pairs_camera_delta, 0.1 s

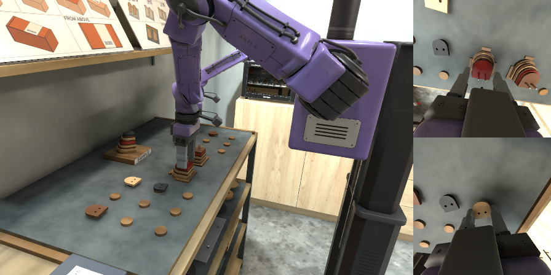R -50 -45 1248, -4 93 36, -7 -36 93, 39. L -62 68 867, -5 93 36, 31 -33 89, 55. Base. Camera 443, 4 -93 -36

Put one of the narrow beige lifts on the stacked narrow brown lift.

R: position x=+3 y=-6 z=-42 rotation rx=-0.1 ry=+2.3 rz=+0.9 grip=-3 | L: position x=-12 y=-31 z=-29 | base forward=+0 left=+0 turn_left=+0.0
